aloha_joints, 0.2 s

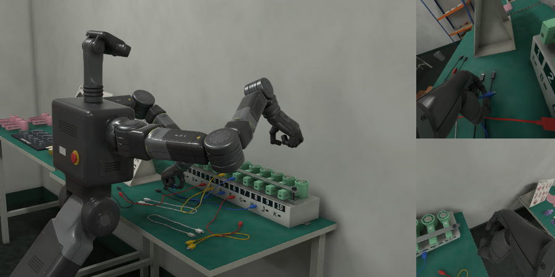R joints 100 76 -73 106 -110 93 -99, 472 -427 321, 14 26 -96, 65 -75 -11, 11, tips 17 29 106, 18 66 107, 6 43 74, -10 41 66, -22 39 60. L joints 93 10 -122 89 -90 97 20, 426 134 24, 21 10 -97, 44 -90 0, 0, tips 17 -35 106, 19 -54 108, 6 -45 63, -10 -42 57, -21 -41 52. Torso joints 296. Base. Camera -779 -1593 776, 60 76 -25, 78 -62 1
[1.626, 0.177, -2.129, 1.561, -1.569, 1.693, 0.346, 0.00, 0.017, -0.035, 0.106, 0.019, -0.054, 0.108, 0.006, -0.045, 0.063, -0.010, -0.042, 0.057, -0.021, -0.041, 0.052, 1.745, 1.324, -1.272, 1.846, -1.911, 1.620, -1.735, 0.11, 0.017, 0.029, 0.106, 0.018, 0.066, 0.107, 0.006, 0.043, 0.074, -0.010, 0.041, 0.066, -0.022, 0.039, 0.060, 0.296, 0.000, 0.000, 0.000]

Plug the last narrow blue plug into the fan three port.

[1.662, 0.189, -2.109, 1.588, -1.544, 1.720, 0.346, 0.00, 0.018, -0.043, 0.102, 0.021, -0.047, 0.103, 0.006, -0.045, 0.063, -0.010, -0.043, 0.056, -0.021, -0.041, 0.051, 1.745, 1.324, -1.272, 1.846, -1.911, 1.620, -1.735, 0.12, 0.017, 0.029, 0.106, 0.018, 0.066, 0.107, 0.006, 0.044, 0.074, -0.010, 0.041, 0.066, -0.021, 0.039, 0.060, 0.296, 0.000, 0.000, 0.000]
